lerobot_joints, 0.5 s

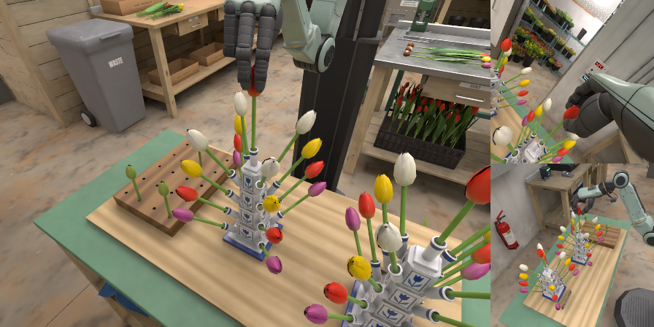R joints 15 16 129 21 -89 -15, 637 -49 1246, 36 4 -93, 92 17 36, 22, tips 18 36 149, 31 76 150, 8 77 149, -13 51 71. Torso joints 826. Camera 1029 113 1431, -68 -32 -66, -41 91 -2
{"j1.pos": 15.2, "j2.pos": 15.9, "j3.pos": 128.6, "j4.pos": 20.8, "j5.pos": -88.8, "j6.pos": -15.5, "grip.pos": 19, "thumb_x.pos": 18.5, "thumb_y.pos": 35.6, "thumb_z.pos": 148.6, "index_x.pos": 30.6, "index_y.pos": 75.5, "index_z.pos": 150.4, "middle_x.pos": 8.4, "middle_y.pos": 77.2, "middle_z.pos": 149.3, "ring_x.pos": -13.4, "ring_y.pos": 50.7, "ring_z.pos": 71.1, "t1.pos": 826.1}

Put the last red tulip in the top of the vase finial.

{"j1.pos": 15.2, "j2.pos": 14.8, "j3.pos": 127.9, "j4.pos": 20.8, "j5.pos": -87.0, "j6.pos": -16.2, "grip.pos": 6, "thumb_x.pos": 20.4, "thumb_y.pos": 40.6, "thumb_z.pos": 147.6, "index_x.pos": 29.9, "index_y.pos": 73.6, "index_z.pos": 149.3, "middle_x.pos": 8.2, "middle_y.pos": 74.8, "middle_z.pos": 148.9, "ring_x.pos": -13.4, "ring_y.pos": 50.7, "ring_z.pos": 71.0, "t1.pos": 826.1}
